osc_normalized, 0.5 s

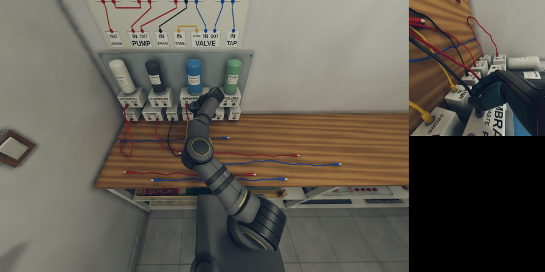R 626 213 997, 53 0 -85, -1 100 0, 2, tips 13 32 104, 19 45 104, 6 48 105. Base. Head 0 52. Camera 15 160 1538, 61 0 -79, 0 -100 0

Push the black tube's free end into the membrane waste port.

[0.065, -0.011, 0.009, 0.000, 0.000, 0.000, 1.00, -0.011, -0.041, 0.032, 0.006, 0.019, 0.012, 0.000, 0.016, 0.015, 0.000, 0.000, 0.000, 0.000, 0.000]
